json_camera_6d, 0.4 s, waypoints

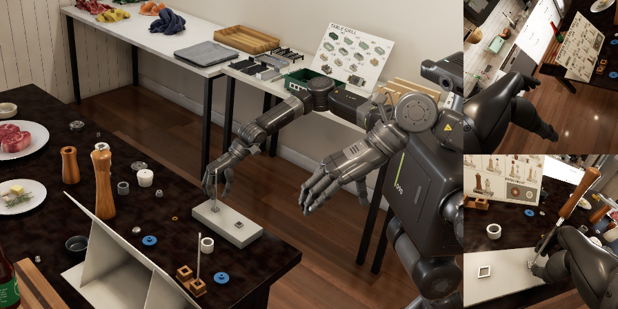R -44 128 1638, -6 96 26, -96 1 -26, 24, tips 15 28 124, 24 66 126, 6 66 125, -10 40 66, -21 39 60. L 194 87 967, -7 85 52, 99 -2 16, 96, tips 15 12 123, 21 -106 124, 4 -106 125, -13 -107 122, -28 -104 102. Base. Camera 1056, 7 -85 -52
{"right": {"position": [-0.044, 0.128, 1.638], "rotation": [0.256, 0.266, -0.929, -0.965, 0.009, -0.263], "gripper": 0.024, "thumb": [0.015, 0.028, 0.124], "index": [0.024, 0.066, 0.126], "middle": [0.006, 0.066, 0.125], "ring": [-0.010, 0.040, 0.066], "little": [-0.021, 0.039, 0.060]}, "left": {"position": [0.194, 0.087, 0.967], "rotation": [-0.145, -0.523, 0.840, 0.987, -0.020, 0.158], "gripper": 0.096, "thumb": [0.015, 0.012, 0.123], "index": [0.021, -0.106, 0.124], "middle": [0.004, -0.106, 0.125], "ring": [-0.013, -0.107, 0.122], "little": [-0.028, -0.104, 0.102]}, "base": [0.000, 0.000, 0.000]}

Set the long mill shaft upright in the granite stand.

{"right": {"position": [-0.051, 0.112, 1.662], "rotation": [0.256, 0.266, -0.929, -0.965, 0.009, -0.263], "gripper": 0.020, "thumb": [0.015, 0.030, 0.124], "index": [0.024, 0.063, 0.126], "middle": [0.006, 0.063, 0.125], "ring": [-0.010, 0.041, 0.066], "little": [-0.021, 0.039, 0.060]}, "left": {"position": [0.194, 0.087, 0.967], "rotation": [-0.145, -0.524, 0.839, 0.987, -0.021, 0.158], "gripper": 0.096, "thumb": [0.015, 0.012, 0.123], "index": [0.021, -0.106, 0.124], "middle": [0.004, -0.106, 0.125], "ring": [-0.013, -0.107, 0.122], "little": [-0.028, -0.104, 0.102]}, "base": [0.000, 0.000, 0.000]}
